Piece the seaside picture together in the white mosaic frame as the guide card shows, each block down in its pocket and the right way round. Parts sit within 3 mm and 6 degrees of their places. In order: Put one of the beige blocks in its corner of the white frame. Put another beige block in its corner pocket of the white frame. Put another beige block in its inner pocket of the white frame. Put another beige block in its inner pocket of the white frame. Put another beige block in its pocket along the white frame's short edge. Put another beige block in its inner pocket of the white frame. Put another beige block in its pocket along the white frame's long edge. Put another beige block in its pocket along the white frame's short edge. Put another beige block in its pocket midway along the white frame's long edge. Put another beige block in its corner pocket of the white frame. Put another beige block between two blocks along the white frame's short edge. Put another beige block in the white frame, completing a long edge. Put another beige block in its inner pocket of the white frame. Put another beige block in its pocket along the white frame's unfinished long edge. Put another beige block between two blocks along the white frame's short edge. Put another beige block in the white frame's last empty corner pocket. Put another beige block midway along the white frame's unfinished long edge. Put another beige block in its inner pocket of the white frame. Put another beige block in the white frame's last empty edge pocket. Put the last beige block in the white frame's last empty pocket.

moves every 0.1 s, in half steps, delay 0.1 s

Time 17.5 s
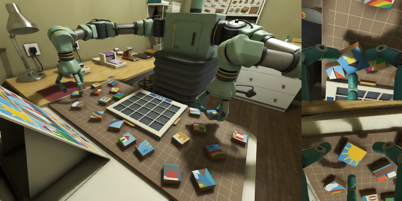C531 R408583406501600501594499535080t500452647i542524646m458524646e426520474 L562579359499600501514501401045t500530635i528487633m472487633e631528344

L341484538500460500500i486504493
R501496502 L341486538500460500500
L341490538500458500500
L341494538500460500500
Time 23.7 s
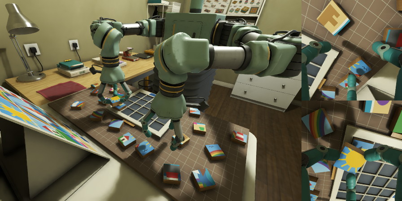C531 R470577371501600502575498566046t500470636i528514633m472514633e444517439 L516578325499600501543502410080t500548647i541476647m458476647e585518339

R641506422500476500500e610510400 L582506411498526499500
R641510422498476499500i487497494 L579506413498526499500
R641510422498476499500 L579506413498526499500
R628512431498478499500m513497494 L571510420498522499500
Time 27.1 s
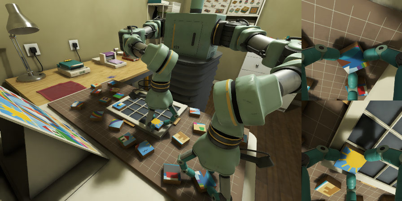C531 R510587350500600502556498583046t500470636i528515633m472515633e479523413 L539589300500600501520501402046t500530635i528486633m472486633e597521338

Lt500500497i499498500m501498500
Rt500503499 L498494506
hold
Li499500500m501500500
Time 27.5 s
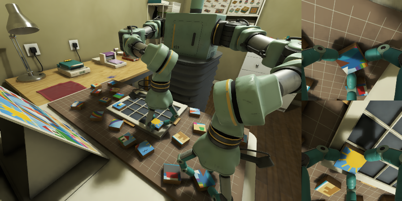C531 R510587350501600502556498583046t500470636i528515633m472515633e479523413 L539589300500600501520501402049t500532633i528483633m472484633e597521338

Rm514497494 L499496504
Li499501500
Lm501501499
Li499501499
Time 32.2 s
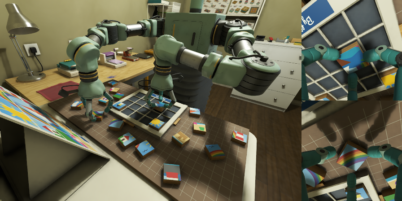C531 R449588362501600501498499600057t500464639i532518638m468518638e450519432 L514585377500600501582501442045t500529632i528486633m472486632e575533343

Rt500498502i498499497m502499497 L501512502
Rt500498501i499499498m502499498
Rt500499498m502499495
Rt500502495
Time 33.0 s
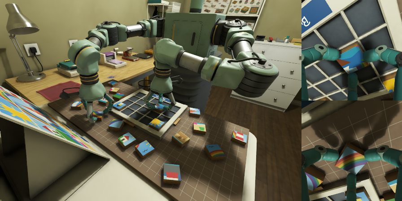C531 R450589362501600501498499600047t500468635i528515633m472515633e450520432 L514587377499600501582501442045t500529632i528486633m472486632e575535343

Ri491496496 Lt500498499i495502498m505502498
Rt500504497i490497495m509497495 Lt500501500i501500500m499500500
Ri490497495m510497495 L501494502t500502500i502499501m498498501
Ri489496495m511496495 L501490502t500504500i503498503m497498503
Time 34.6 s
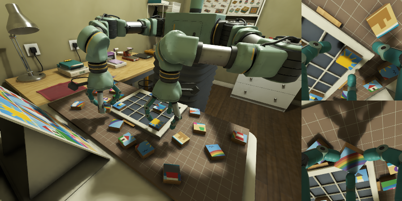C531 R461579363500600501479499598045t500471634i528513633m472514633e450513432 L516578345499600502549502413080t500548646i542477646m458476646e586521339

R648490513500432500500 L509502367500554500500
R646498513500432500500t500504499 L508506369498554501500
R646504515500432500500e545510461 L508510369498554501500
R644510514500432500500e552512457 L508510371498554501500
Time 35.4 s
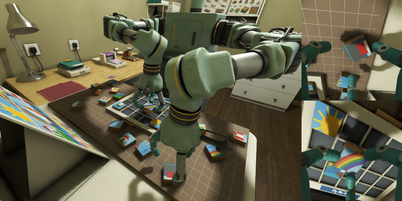C531 R504580366499600501421498561045t500471635i528513633m472514633e462512422 L519582305500600502497502400080t500548646i542476646m458476646e581516339

hold
R503498505
L501496502
hold
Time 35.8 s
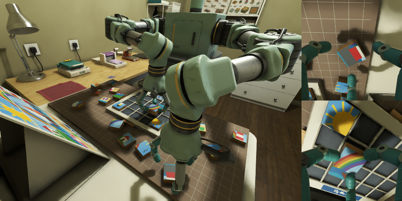C531 R507582367499600501418499557045t500471635i528513633m472514633e464513421 L519583303500600502493502400080t500548646i542476646m458476646e579517340

hold
hold
hold
R497498503 L498496506
L498496508
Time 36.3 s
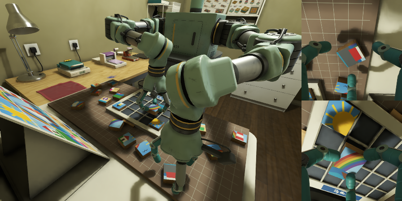C531 R507582367499600501418499557045t500471635i528513633m472514633e464513421 L519583302500600502493502400080t500548646i542476646m458476646e579517340

hold
Ri486497493
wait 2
R499506502499498502500 L499512504t500494498i495502498m505503498
R499516502499496502500 L499526504t500489493i489506491m510506491
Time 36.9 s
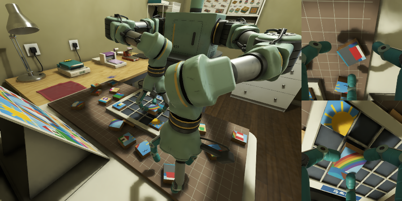C531 R507582367499600501418499557045t500471635i528514633m472514633e463513421 L519583303500600501493501400080t500548646i542476646m458476646e579517340

R499522502t500503499 L499534504t500488490i490506490m510506490
R499520502 L499528504500502500500t500490489i492505491m508504491
R499516502 L501516504t500493497i497502500m503502500
R499512502498500499500m515497493 L501506504t500502502i498501497m502501497
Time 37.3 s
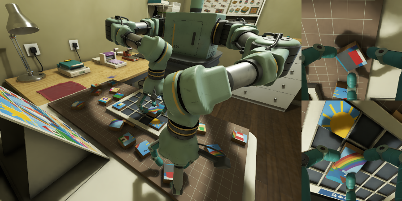C531 R506585367498600501417498556045t500471635i528514633m472514633e464515421 L518588303500600502493502400054t500535637i531483637m469482637e578520340

Lt500501500i498501496m502501496
R499502504
Lt500498495
Lt500497499i497501499m503502499
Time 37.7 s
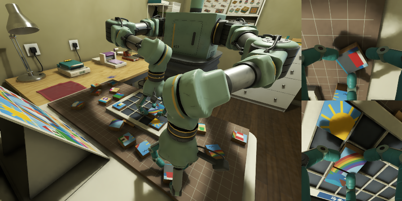C531 R507586367498600500417498556045t500471635i528514632m472514633e464516421 L518589303500600502492502400050t500534636i528484633m472484633e578521340

Lt500496501i493504498m507504498
Lt500494500i490506496m511506496
Rm515498493 Lt500502501i500499500m501499500
Lt500502497
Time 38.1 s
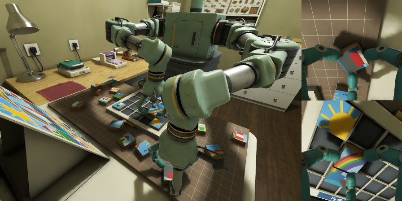C531 R506586367498600500417498555045t500471635i528514632m472514633e464516421 L518589303500600502492502400046t500530635i528486633m472486633e577521340

Li500497500m500497500
Li499498500
hold
R499498502
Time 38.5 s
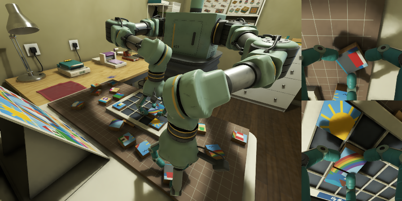C531 R506586367498600500417498556045t500471635i528514632m472514633e464516421 L518589303500600502492502400049t500532632i528484633m472484633e577521340

hold
Lm501500499
Ri486497494 Li499500499
Rt500502499i488497495m512496494 Lt500498501
Rt500501500i495499499m506499498 Lt500490500i500501500m500501500
R499500504t500499500i501500500m499500500 Lt500499500i497502499m503502499
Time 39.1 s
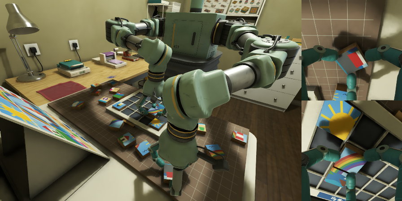C531 R506586367498600501417498556045t500471635i528514632m472514633e464516421 L518589303500600502492502400049t500532632i528483633m472483633e577521340

R499496504t500498500i502501502m498501501 Lt500498499i493504497m507504497
R499490504t500497500i503502504m497502503 Lt500498498i489506495m511506495
R499474502t500496501i504502506m496503505 Lt500495497i488506494m512506494
R501460504t500494505i509506512m492506511
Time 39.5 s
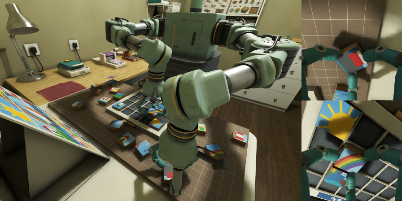C531 R506586367498600501417498556047t500469635i528514633m471514633e464516421 L518589303500600502492502400045t500528632i528485632m472485632e578521340

R491462510500504500500t500484512i509506509m488508511 L501494504t500496498
R476476520500510500500t500487510i509507508m491506508 L501490504
R451486534500520500500 L501472504
R428488546500530500500m500501501 L498450506
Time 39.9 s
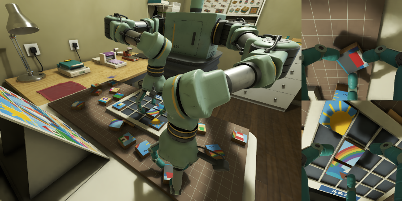C531 R506582367498600501417498556071t500458643i538520644m460522645e462512422 L518589303500600502492502400045t500528632i528486632m472486632e578521340

R413486556500536500500 L494440521500502500500
R408484561500538500500 L485444544500506500500
R406486565500538500500t500499500 L472458582500512500500
R407488563500538500500 L461470616500518500500
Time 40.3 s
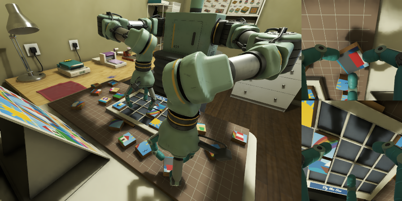C531 R493580375499600501429499571079t500453646i542524647m458524647e452511430 L518582305500600502491502400045t500528632i528486632m472486632e579516340

R405490562500540500500 L451478640500522500500
R405492562500540500500 L448482652500524500500
R405494562502540501500e446510578 L448484653500524500500
R405496562502538501500 L447488655501524498500
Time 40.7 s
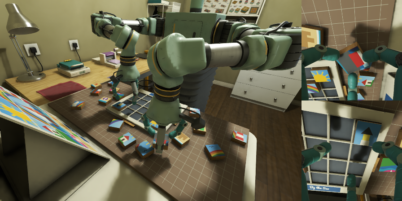C531 R478578384499600501446499584080t500452646i542524647m459524647e441511443 L510578324500600501480501402044t500528632i528486632m472486632e579514340

R405498562502538501500 L448492653502524499500
R405500562500540500500 L448496653502524501500
R405502562500540500500 L448498653502524501500
R407504563500540500500 L448500653500524500500
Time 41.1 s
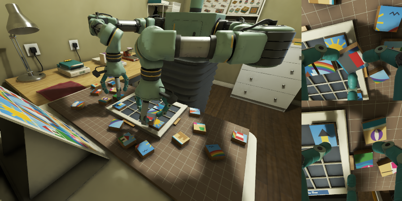C531 R464578392499600501463498593080t500452646i542524647m459524647e433512456 L502577345501600501469501405044t500528632i528486632m472486632e571514342

R408506561500538500500 L448504653500524500500
R408508561500538500500 L448508652500524500500
R408508561500538500500 L448510652502524501500
R408510561500540500500 L449512650502524501500
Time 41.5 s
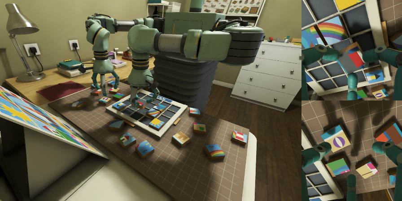C531 R449579402500600501484499599080t500452646i542524647m459524647e427513470 L493577370501600501457501410044t500528632i528486632m472486632e557515347

R421514552500534500500 L456516631500520500500
R438518542500528500500 L466518605500516500500e433528552
R463516527 L481516565500510500500e459524534
R482508512501508502500 L493508533
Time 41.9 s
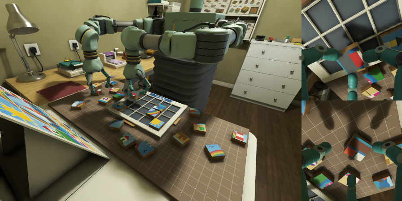C531 R433582412501600501507499600080t500452646i542524647m459524647e424515481 L484580395501600500445501417044t500528632i528486632m472486632e543517357

hold
hold
hold
hold
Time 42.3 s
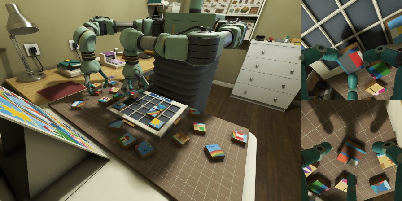C531 R430583413500600502510498599080t500452646i542524647m459524647e424516482 L483581399501600501443502418044t500528632i528486632m472486632e540519359

hold
hold
R506496500 L505498497
hold
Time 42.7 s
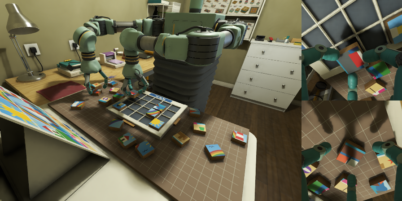C531 R430583413500600502510498599080t500452646i542524647m459524647e424516482 L483582399501600501443502418044t500528632i528486632m472486632e540519359

hold
R504496499 L504498499
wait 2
R504514499500502500500t500505499i495498499m505498499 L506510502
R506530500498504499500t500511493i489494491m511494491 L508520502501502502500
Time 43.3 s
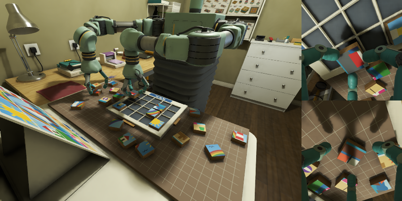C531 R430583413500600502510498599080t500452646i542524647m459524647e424515482 L483582398501600501443502418044t500528632i528486632m472486632e541519359

R506538500t500512490i489494490m510494490 L508526502
R504530501t500511488i490494488m509494488 L504522501
R504516501t500507496i498499500m501499500 L502516501
Rt500503501i495497500m505497500 L502512501
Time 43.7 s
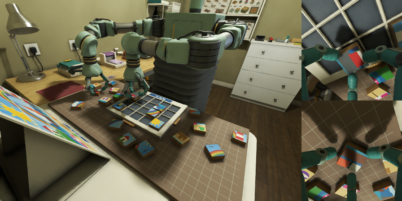C531 R431588413500600501512499599054t500465637i530517637m470517637e424519482 L483585398501600502442502418044t500528632i528486632m472486632e541522358

Rt500498502i499499497m502500497 Lm513505494
R504498501t500498499m502499495
Rt500500496i503503501m497503501
Rt500502498i499500501m501500501
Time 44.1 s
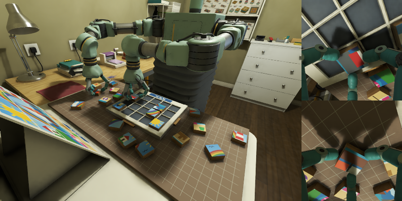C531 R431589413500600501512499599050t500466637i529515635m471516635e424519482 L483587399501600502442502418044t500528632i528486632m472486632e541523359

Rt500503501i493497499m507497499
Rt500507499i487493493m513492493
Rt500505499i490494494m510494494 Lt500498499i493502497m506502497
Rt500505497i489495494m511495494 Lt500499500i499500500m501500500
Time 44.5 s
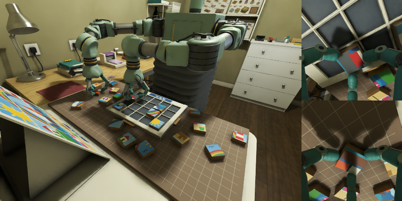C531 R431589413500600501512499599046t500470635i528514635m472514635e424519482 L483587399501600502442502418044t500528632i528486632m472486632e541523358

Rm512496494 Lt500502500i501499501m499499501
Rt500505498 L504492501t500503500i503499503m497499503
L504482501t500505502i504498505m496498505
Rt500504499i488497495 L504466501t500506507i509494512m491494512
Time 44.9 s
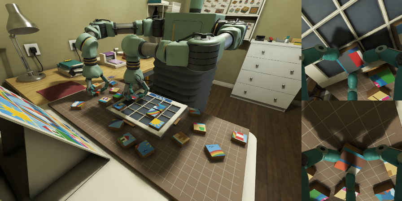C531 R431589413500600501512499599044t500471634i528513634m472513634e424519482 L483587399500600502442502418047t500529632i529486633m471485633e541523358

R502496501m512497495 L505460491500502500500t500515514i512491512m488491512
R502492501 L507466475t500514512i509493508m491493508
R502478501 L513474448500506500500
R502456501 L519480418500508500500m499499501
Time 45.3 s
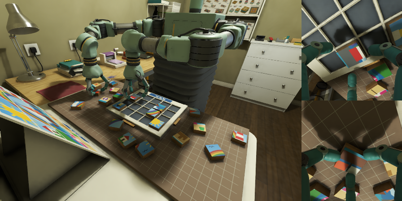C531 R431589413500600501512499599044t500471634i528513634m472513634e424519482 L484582398500600502442501419075t500543644i541477646m459477646e542520358

R514442494500510500500 L524482395500512500500
R535442485502526501500 L525484382500512500500t500502500
R570452472502554501500 L527486379498514499500
R606464458502584501500 L526488381498514499500
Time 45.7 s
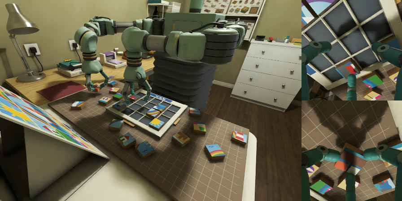C531 R432582412500600501516499599044t500471634i528513634m472513634e424516481 L487579383501600502437502422079t500547646i541477646m458476647e550516352

R634472447500608500500m512498495 L527490379498514499500
R650480441500620500500 L526492381500512500500
R655486438500624500500 L527496379500512500500
R655490438500626500500i487497494 L526498381500512500500
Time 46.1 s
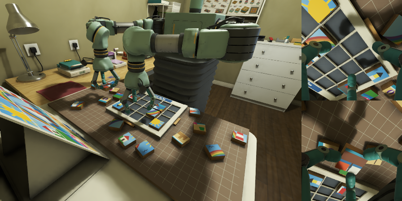C531 R451577405501600501563499578043t500472634i528513634m473513634e427517471 L491578363501600501432502427080t500548647i541477646m458476647e559513347

R655496438500628500500 L526502381498512499500
R655502438500628500500i487498494 L526506381500512500500
R657508439500628500500m513498494 L526508381498514501500
R657512439500626500500 L526512381499514502500
